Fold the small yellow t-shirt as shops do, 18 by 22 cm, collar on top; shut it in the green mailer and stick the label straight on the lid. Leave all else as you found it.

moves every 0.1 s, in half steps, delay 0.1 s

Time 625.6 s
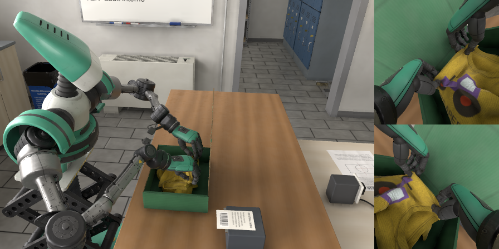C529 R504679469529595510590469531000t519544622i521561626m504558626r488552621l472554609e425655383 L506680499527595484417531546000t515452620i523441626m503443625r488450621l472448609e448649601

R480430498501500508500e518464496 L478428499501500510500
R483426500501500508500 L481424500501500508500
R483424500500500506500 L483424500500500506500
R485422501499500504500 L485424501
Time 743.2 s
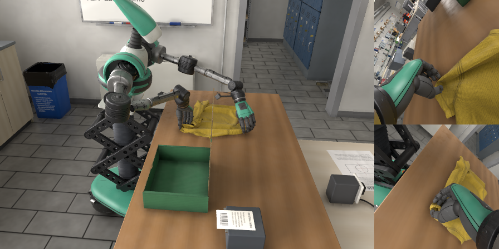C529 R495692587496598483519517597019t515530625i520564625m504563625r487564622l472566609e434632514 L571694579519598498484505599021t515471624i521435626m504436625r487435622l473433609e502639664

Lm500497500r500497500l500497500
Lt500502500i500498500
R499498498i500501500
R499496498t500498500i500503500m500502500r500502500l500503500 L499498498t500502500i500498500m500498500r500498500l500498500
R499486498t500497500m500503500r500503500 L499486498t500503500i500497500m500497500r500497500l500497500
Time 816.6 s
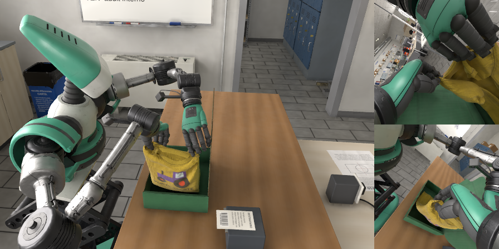C529 R473635451501599514509486599000t512551618i521560626m504560626r487553622l472554609e430629360 L507636447524596484513513598000t517449620i524441627m504448625r488452622l472450609e478611557

Lt501484492i500524491l500501500
Lt500483491
Li497524490m500507496
Lt500482490m500507496
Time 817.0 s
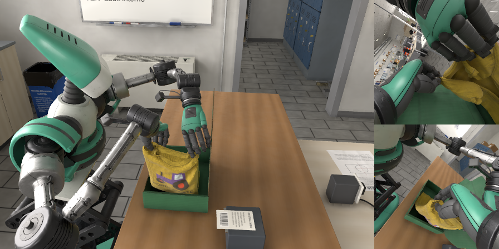C529 R473634449501599513509487599000t512551618i521560626m504560626r487553622l472554609e429628359 L506635445525596484512513598000t519449620i527441627m504449625r488452622l472451609e479611556

R500500500 Lt501481489i494524490
Lt502480489
Lt501479488i501527489
hold
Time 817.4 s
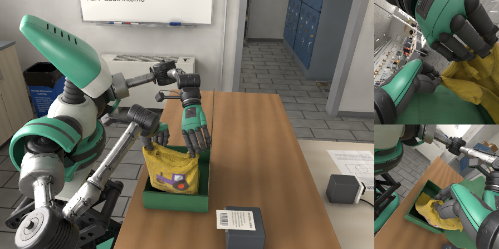C529 R473634449501599513509487599000t512551618i521560626m504560626r487553622l472554609e429629359 L506635445525596484513514598000t521450621i525439628m504454622r488452622l472451609e479611556

L500498500t499478487m501502499
Lt501477487i495527489m501503499
Lt501477486i495527488
Lt501476485i495528488
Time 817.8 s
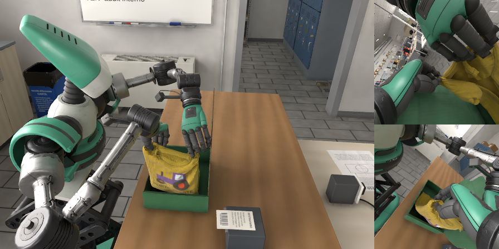C529 R473634449501599513509487599000t512551618i521560626m504560626r487553622l472554609e429629359 L506635445525596484513514598000t519449620i524440627m505454622r488452622l472451609e479611556

Lm500504498
Lt501475484i494528487
Lt501474483i495529487m500505498
Lt501473483r500501500
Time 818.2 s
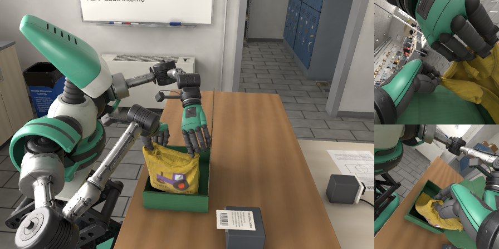C529 R473634449501599513509487599000t512551618i521560626m504560626r487553622l472554609e429629359 L506635445525596484513514598000t520449621i524440628m504454622r488452622l472451609e479611556

Lt502473482i495530486
Lt502472482m501505498
Lt502471480i497531485m501505497
Lt502471480
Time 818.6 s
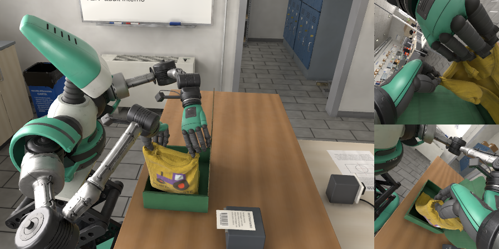C529 R473634449501599513509487599000t512551618i521560626m504560626r487553622l472554609e429629359 L506635445525596484513514598000t519449621i523440628m504454622r488453622l472451609e479611556

hold
hold
hold
hold
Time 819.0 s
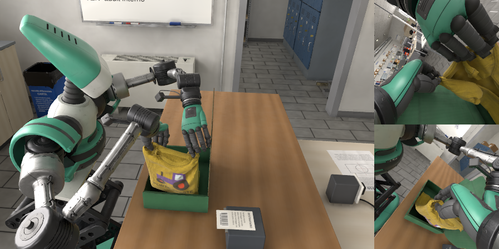C529 R473634449501599513509487599000t512551618i521560626m504560626r487553622l472554609e429629359 L506635445525596484512514598000t519449620i523440627m505453622r488453622l472451609e479611556

hold
hold
hold
hold
hold
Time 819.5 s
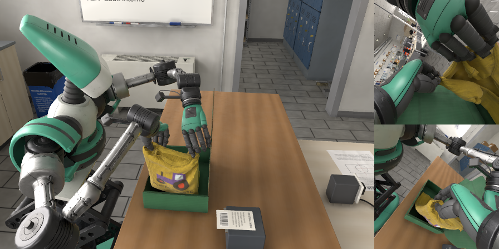C529 R473634449501599513509487599000t512551618i521560626m504560626r487553622l472554609e429629359 L506635445525596484512514598000t519449620i523440627m505453622r488453622l472451609e479611556

hold
Lt502471480
hold
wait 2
R500500494 L498500494
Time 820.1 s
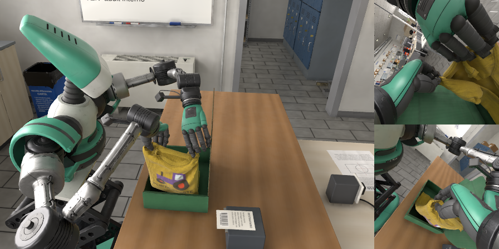C529 R473634449501599513509487599000t512551618i521560626m504560626r487553622l472554609e429629359 L506635445525596484512514598000t519449620i523440627m505453622r488453622l472451609e479611556

R497500486 L497500486
R497498478 L497500478
R496498476 L498498475
R498500482 L498500482
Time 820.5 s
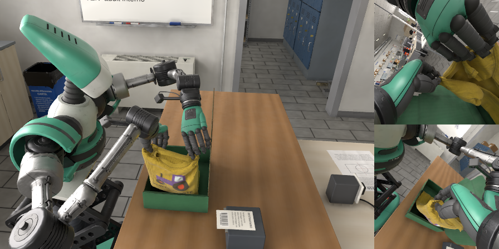C529 R472634446501599513509487599000t512551618i521560626m504560626r487553622l472554609e427628358 L506635442525596484513513598000t519449620i523440627m505453622r488453622l472451609e479611554

R499506492 L499504492
R500516506 L500516506
R500528519 L502528518
R501536527 L503536527
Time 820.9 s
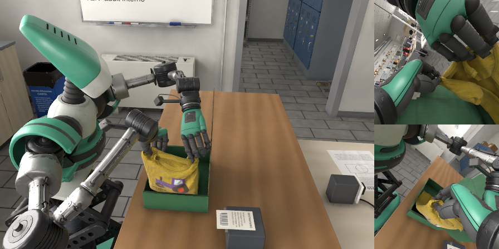C529 R472637445501599513509487599000t512551618i521560626m504560626r487553622l472554609e424629357 L506637441525596484513513598000t519449620i523440627m505453622r488453622l472451609e480611552

R502536531e510506503 L502538531e494516532
R502534531 L502538531t501476485i496528488m500504498e493516534
R500532532 L503534533t500480489i497525490m500503499e492516532
R502532535496500501500 L502530535496500501500t500480488i496526489
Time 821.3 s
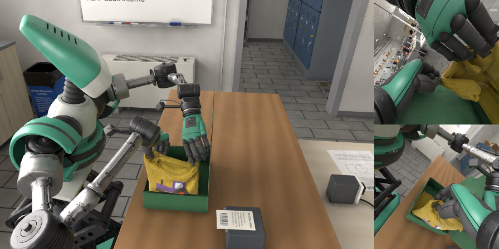C529 R473644451501599513509487599000t512551618i521560626m504560626r487553622l472554609e427630358 L507645447525595483513514598000t519449621i523440628m504454622r488453622l472451609e479615558

R503526539492500501500 L503526539490500501500t501479488
R502522544487500500500 L505524545488500502500t501478487i499528489m501503499
R503520545485500499500 L504522547485500501500t499477486i496528488
R504518547485500501500 L504520547485500501500t499476486
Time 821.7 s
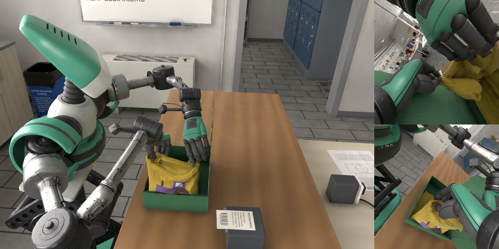C529 R474650459500600506509494599000t512551618i521560626m504560626r487553622l472554609e435632362 L507650456524594477512520597000t520450621i523439628m505455622r488453622l472451609e476621567

R504518547487500500500 L502522548485500501500t499482490i497524490m500501499
R504520547487500500500 L504524547487500500500t498487493i497522492m499500500
R504522547489500500500e550494540 L504524549489500500500t498486493e466524548
R502524548490500501500e547492543 L503526550489500500500t498485492e465520546
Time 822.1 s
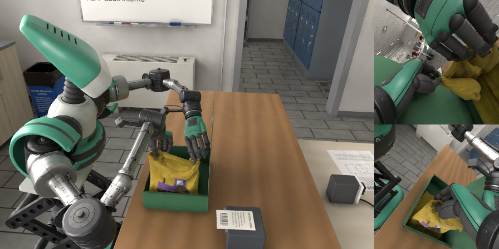C529 R474654469499600496509504600000t512551618i521560626m504560626r487553622l472554609e447633371 L508655465524592468512530595000t519450621i522439628m504455622r488453622l472451609e470628578

R503524550490500501500 L503526550489500500500t499484492i498523491
R502524548489500500500 L504526547490500497500t499483491i499524491m501500500
R503524545491500499500 L503526545490500497500t500482491
R502526544492500501500 L502526544491500499500t499481490i498525490
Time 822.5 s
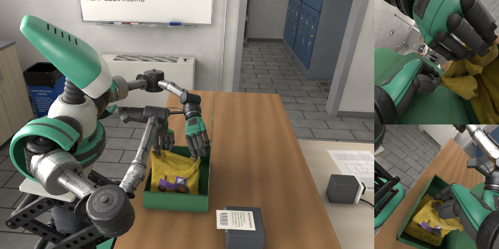C529 R475660479498599489509511599000t512551618i521560626m504560626r487553622l472554609e457632380 L509660475525589461512537592000t521450621i525440628m504455622r488453622l472451609e462633588

R504528541494500500500 L502530542492500501500t498480489m500502499
R503530539494500500500 L503532539494500500500i488520492
R502530537496500499500 L502532537496500499500t499479488
R502530535496500499500 L502532535496500499500i490522491
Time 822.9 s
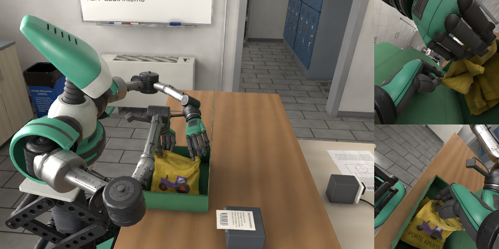C529 R476666487497599483509517598000t512551618i521560626m504560626r487553622l472554609e463633389 L510666483526586456512542590000t519449621i527442627m504454622r488453622l472451609e455637593

R501532534496500499500 L503534533496500499500t501478487i495525489
R502530529496500499500 L504532528496500499500t501477486i497527488m500503498
R502528523 L502528523496500499500t501476486i500528488
R501522516498500501500 L502520518t500476485
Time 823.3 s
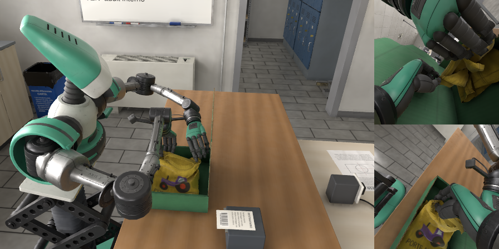C529 R476672493498598480509520598000t512551618i521560626m504560626r487553622l472554609e467634396 L510673489526584453512545588000t520449621i521439628m504455622r488453622l472451609e450640597

R500514513498500501500 L500516513t499475485i497529488
R500506506 Lt499474484i496529487m501501500
Li496530487
Lt500473483
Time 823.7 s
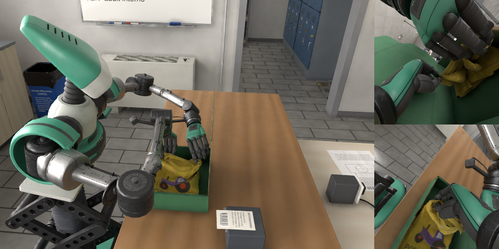C529 R477675496497598479509521597000t512551618i521560626m504560626r487553622l472554609e468636399 L511676492526584452512546588000t521449621i522439628m505457620r488453622l472451609e448642598

Lt500473482i497531486m500501499
Lt500472482i497532486
L500500500497500499500t500471481
R501500502 L501500502t501470480i497533485m500501500
R499502504 L500502506502500499500t501469479m500502500
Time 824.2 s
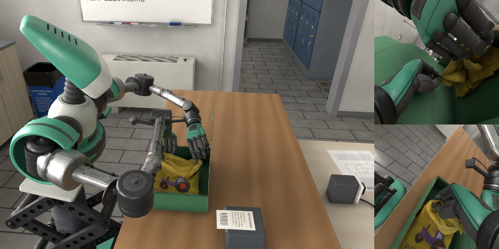C529 R477675496497598479509521597000t512551618i521560626m504560626r487553622l472554609e468636399 L511676492526584452512546588000t520449621i521439628m505458619r488453622l472451609e448642598

R501504508 L501504508i497534485
R500508513 L500508511504500501500
R501512516 L501512515504500501500
R500514519e505498515 L502514518506500500500i497535484m500501500
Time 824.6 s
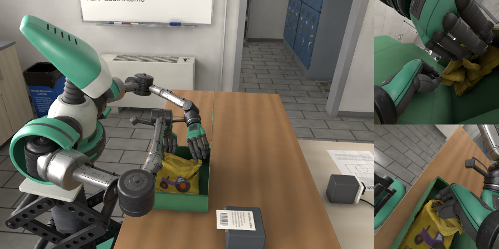C529 R477676497497598479509521597000t512551618i521560626m504560626r487553622l472554609e468636401 L511677493526584453512545588000t521449621i522439628m505460619r488453622l472451609e447642598

R502514518 L502514518506500500500t501468479
R502516518 L502516518508500499500
R501518516502498499500 L501518516508500499500
R501518516504500499500 L501518515510500499500
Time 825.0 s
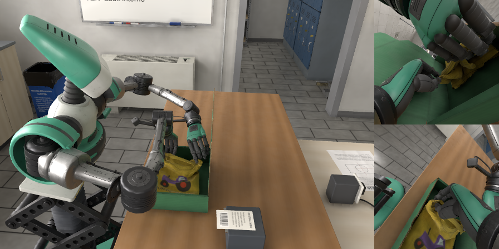C529 R477679501497598479509521597000t512551618i521560626m504560626r487553622l472554609e469637404 L511680497527586457513541590000t520448621i521439628m505461620r488453622l472451609e446641599

R501518515506500498500 L501518515512500498500i497536484
R498520513508500499500 L500520513515498499500e503488501
R499520509508500499500 L501518510515498499500
R500518506508500499500 L501516508512500498500t501468478
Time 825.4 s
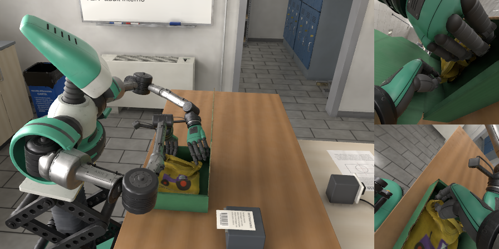C529 R478683504498598483508518598000t512551618i521560626m504560626r487553622l472554609e469639405 L511684500527589465513533594000t521448621i522438628m505461619r488453622l472451609e446640599

R500516506506500500500 L500514506508500499500
R500512506504500501500 L499512504506500500500
L501508502504500501500
R498502501502500499500
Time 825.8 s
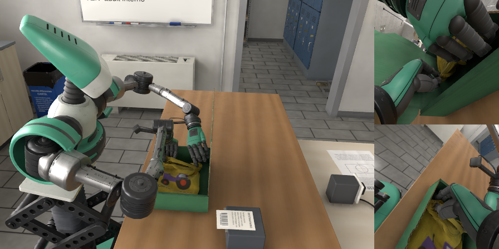C529 R478687506498599487509513599000t512551618i521560626m504560626r487553622l472554609e469642404 L512687502528591471513527596000t521448621i522438628m505461619r488453622l472451609e447639599

L500500500502500499500
hold
hold
hold
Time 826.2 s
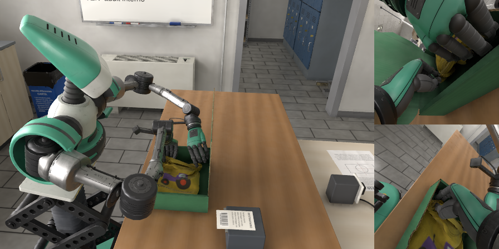C529 R478687506498599488509512599000t512551618i521560626m504560626r487553622l472554609e468643404 L512688502528592472513525596000t521448621i522438628m505461619r488453622l472451609e447639599

L500498500
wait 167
L499500503504500499500
L499498504508500499500
L498498505513500500500
L498496507516500499500
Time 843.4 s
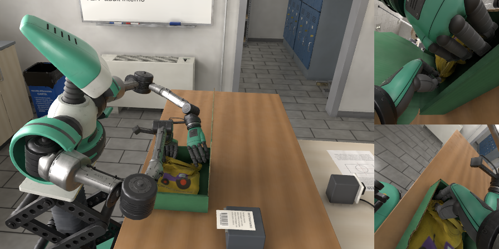C529 R478687506498599488509512599000t512551618i521560626m504560626r487553622l472554609e468643404 L512688503529592475513523597000t521448621i522438628m505461619r488453622l472451609e447639599

L497496510518500498500
L499496509521500499500
L498498507516500499500
L499498504512500498500
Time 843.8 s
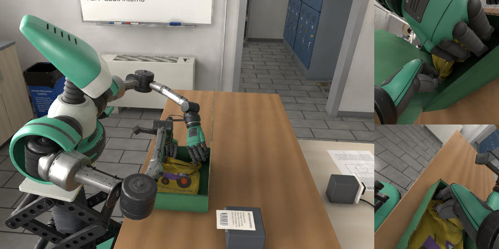C529 R478687506498599488509512599000t512551618i521560626m504560626r487553622l472554609e468643404 L511687505529595486513510599000t521448621i522438628m505461619r488453622l472451609e449637598

hold
hold
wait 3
R501498502502500499500t507522487i498476489m501486493 Lt500472481i496534485m500499500r500499500l500499500
R501498502504500499500t505508497i499485494m501491496r500502500l500503500 L498498501503500501500t497486493i497525491m500494503r500497500l500497500
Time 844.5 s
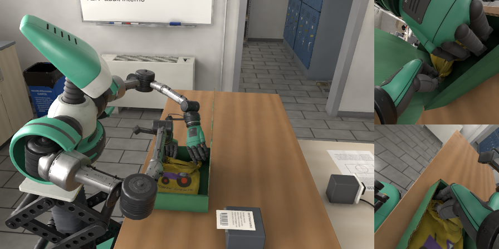C529 R478687506498599488509512599000t512551618i521560626m504560626r487553622l472554609e468643404 L511687505530595491513505599000t521448621i522438628m505461619r488453622l472451609e450637598

R501498502506500500500t503490504i499495498m501496498r500505500l500506500 L498496501t495509501i498509496m499485505r500492500l500494500
R501498502506500500500t502483506i498500500m500499499r500507500l500507500 L500496500502500499500t495511503i500509497m499487505r500494500l499495500
R501496502506500500500t503479506i498501499m500501498r500507500l500507500 L500496500502500499500t496519503i503505496m499489502r500492500l500491500
R501496502506500500500t503483504m500501499r500504500l500504500 Lt497514503i501505497m500494502r500496500l500495500
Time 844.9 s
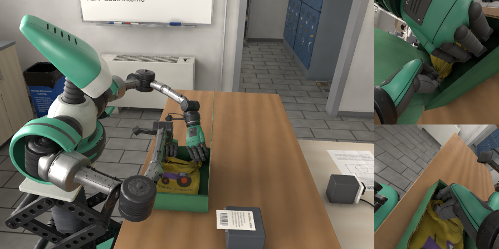C529 R478687506499600491509509599001t514544621i522559626m504560626r487557622l472559609e468644403 L511687506530595492513504599000t517454622i520440627m504450623r488447622l472446609e450636597

R501498502506500500500t501488502i499504500m500504500r500504500l500504500 L497496499502500499500t498515501i500496498m500490501r500492500l500493500
R499498503506500498500t500498500i500503500m500502500 L499496498502500499500t500503500i500498499r500496500
R499498503506500498500t499500499i500504500m500504500r500504500l500504500 L499496498502500499500t501504500i500491499m500487501r500492500l500492500
R500498500504500501500m500503500 L500496500502500499500i500492500m500489501r500494500
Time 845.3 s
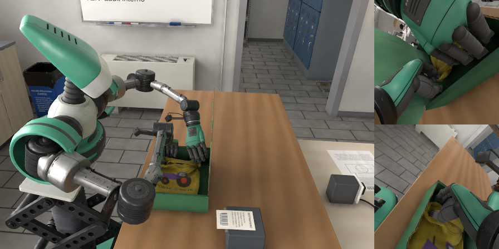C529 R478686507499600496509504600020t516527625i521562625m504563625r487563622l472565609e467645402 L511686506530595494513502599015t514470625i521440624m504441625r488440622l472439609e450636597

Li500492500m500490500
R500498500502500499500
Li500501501m500502500
Lm500505500
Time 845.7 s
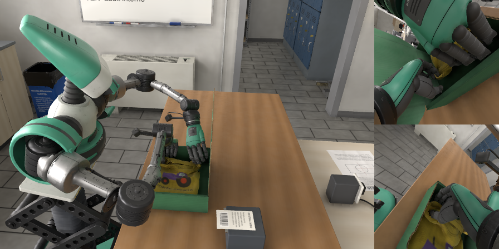C529 R478686507499600498509502600022t515528624i521565625m504565625r487566622l472567609e466645401 L511686506531595494513501599026t515471625i522432624m504429625r488434622l472433609e450636597

R500500500 Li499503501
Lm500503500
hold
hold
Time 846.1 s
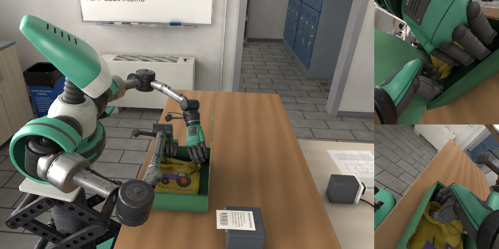C529 R478686507500600498509502600022t515528624i521565625m504565625r487566622l472567609e466645401 L511686506531595494513501599022t515472625i521434625m504435625r488434622l472432609e450636597

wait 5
Ri500501500 L498498501
R501494502 L498494501l500499500
R501488502t500499500m500501500r500501500l501501500 L498488501t500501500m500499500r500499500
R501482504 L498482501
R502476506t500498500i500501500m500502500r500502500l500502500 L497476503t500502500i500499500m500498500r500498500l500499500
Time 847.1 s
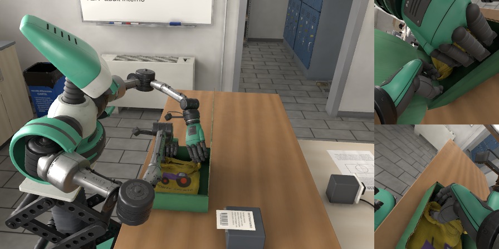C529 R478685508499600498509502600023t515528624i521566625m504566625r487566622l472568609e467645401 L511684506531595494514501599023t515472625i521434625m504434625r488434622l472432609e450636597

R502470506m500501500 L497470503r500499500l500499500
R501466504i500502500m500501500l500502500 L496466506i500498500r500499500l500498500e497482503
R501464504t500499500 L496464506
R503462501t500499500m500501500r500501500 L495462504t500501500m500499500r500499500
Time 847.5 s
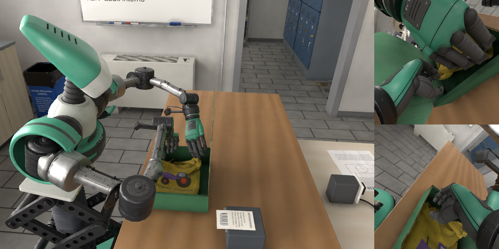C529 R479679509500600498509502600026t515527624i521567625m504567625r487568622l472570609e468642402 L510678507531595495513501599026t515474625i521433625m504433625r488432622l473430609e450634598

R500464500 L495464504
R502466499t500499500i500501500m500501500r500502500l500501500 L496464506t500501500i500499500m500499500r500499500l500499500
R502464499t500499500 L494464506m500499500r500499500
R502464499m500501500l500501500 L494464508t500501500l500499500
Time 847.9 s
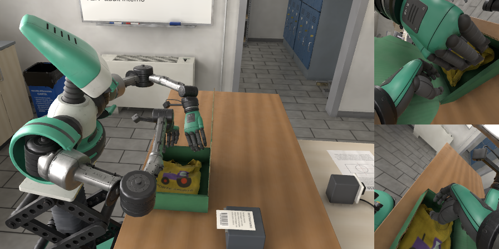C529 R479671509499600498509502600027t515526624i521568625m504568625r487569622l473571609e469639403 L509671508531595494514501599028t515474625i521432625m504432625r488431622l473429609e449631599

R499468498t500499500 L496468508
R499474498 L496472506
R501480497e502484499 L497480503
R500484500 L497486503
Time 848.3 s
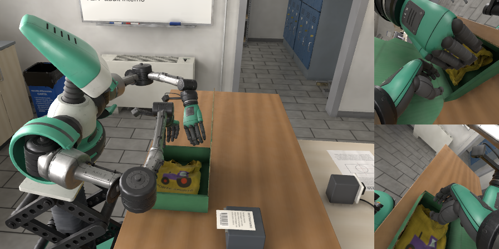C529 R479665508500600498508502600029t515525624i521569625m504569625r487570622l473571609e469636403 L509665509531595495513501599029t515475625i521431625m504431625r488431622l473429609e448629599

L498492501
hold
hold
hold
R500496487t500499500i500501500m500501500l500501500 L498496505499498503500t500501500i500499500m500499500r500499500l500499500
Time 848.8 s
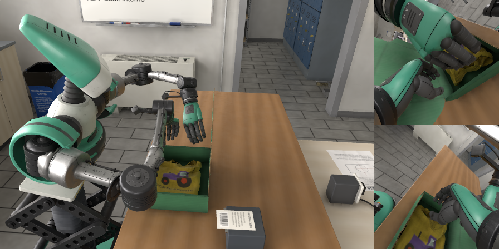C529 R479664508499600498509502600029t515525624i521569625m504569625r487570622l473571609e469635403 L508663509531595495513501599029t515475625i521431625m504431625r488431622l473429609e448629600

R500494475502502499500r500501500 L497492510
R499492460504504499500l500501500 L495488515497496503500l500499500
R499490448504506501500t500498500i500501500m500501500l500501500 L492486520494496502500t500502500i500499500m500499500r500499500l500499500
R500486434506506500500l500501500 L490484525493494505500l500499500
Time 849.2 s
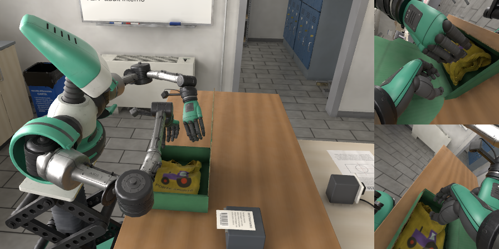C529 R479662503500600500510500599031t515524624i521570625m504570625r487571622l473572609e468635399 L508662512529596494511503599031t514476625i521430625m504430625r488430622l473428609e446629600

R499484424506506500500i500502500m500502500r501501500l500502500 L488480527493494505500i500498500m500498500r500498500l500498500
R500486420506506498500 L487478530494494506500
R500486420506506500500t500499500r500502500l500502500 L487480530494494506500t501501500
R500484420506506500500e441496427 L488480532494494506500l500499500
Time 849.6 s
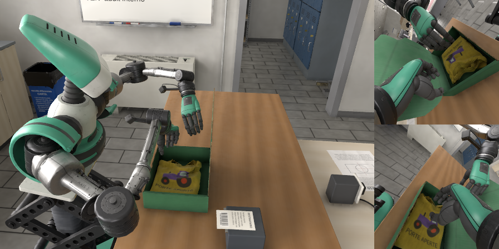C529 R479659487501600505515495599034t515523624i521571625m504572625r488571622l473574609e459637384 L505658517526596490507509599034t514477625i521429625m504428625r488428622l473426609e440628604

R500484420506506500500t500498500i500501500m500501500r500502500e435492429 L488480532493494505500t500502500i500499500m500499500r500499500l500499500
R500484420506506500500l500501500 L487478530491494505500l500499500
R500484420506506500500i500502500m500502500l500501500 L487478530492494507500t500502500i500498500m500498500r500498500l500498500
R500484420506508498500r500501500 L487478530494494506500
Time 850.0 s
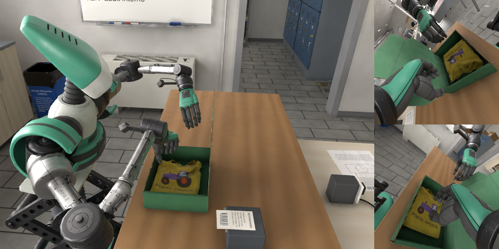C529 R479656471502599510519489598036t514521624i521572625m504573625r488573622l473575609e446636369 L503654523523596485502514599036t515479625i521428625m504427625r488427622l473425609e433627606

R500484422506508500500t501499500l500501500 L489480529494492506500
R499486430506506500500l500501500 L490482527493494505500t500501500
R500488441504504501500t500499500r500501500l500501500 L491484524495496504500i500499500r500499500
R499492456503504501500 L494488519497496503500
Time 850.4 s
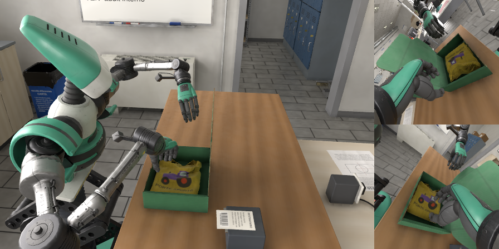C529 R479653455504599515524484596039t515520624i521574625m504574625r488574622l473576609e429634360 L500650529520596482497519598039t515480625i521426625m504426625r488426622l473424609e427625608

R500494468502502499500 L496492512497496503500
R500498483 L498496507
R500498494500500500500 L499498503
hold
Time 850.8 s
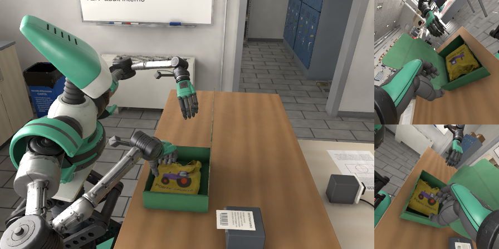C529 R479652450505598517525483595039t515520624i521574625m504574625r488575622l473576609e421632357 L500648531519596481495521598040t515480625i521425625m504426625r487425622l473424609e424625609

hold
Rt505501501i500505501m500501500
Rt529515498i501520500m500514503r500505501l500501500
Rt549537486i503542493m500540501r498524501l497509499
Rt548556469i505557477m500561490r497545494l493523494
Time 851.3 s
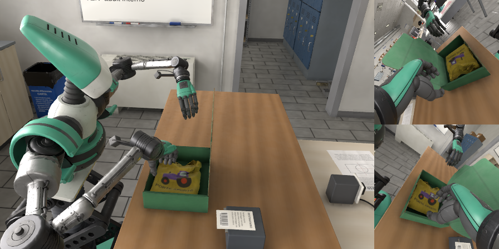C529 R479652450504599517525483595043t531526625i521586626m503582627r488578622l472577609e422632357 L500648531519596481495520598040t515480625i521425625m504426625r487425622l473424609e424625609

Rt522565456i504545476m501561476r496557480l490534486
Rt495553461m501539477r497545477l491535480
Rt485530477i501509492m501518485l495521486
Rt487512493i501507494m500507493r499509491l498509492
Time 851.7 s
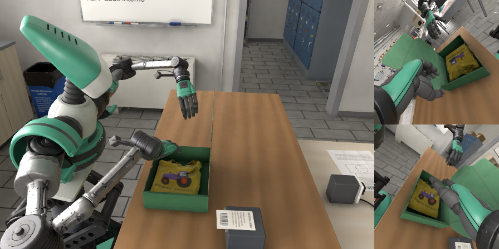C529 R479652450504599517525483595031t566597578i526638602m504648607r483639604l462615593e422632357 L500648531519596481495520598040t515480625i521425625m504426625r487425622l473424609e424625609

Rt493504499r499504496l499503496
R503504501m500502498l499503496
R504510505500498500500l499503496
R508518510498496501500t501500500i500501499r500500499
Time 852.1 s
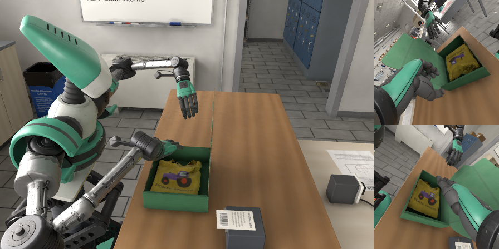C529 R480653450504599517525483595030t556604575i527644597m504653602r482645597l460621587e422632357 L500648531519596481495520598040t515480625i521425625m504426625r487425622l473424609e424625609

R511526513496494501500r500501498l500501499
R512536517496494501500i500501499r500500499
R514542521496492501500i500501499
R515546520496492499500t498501500r500499501e528516514
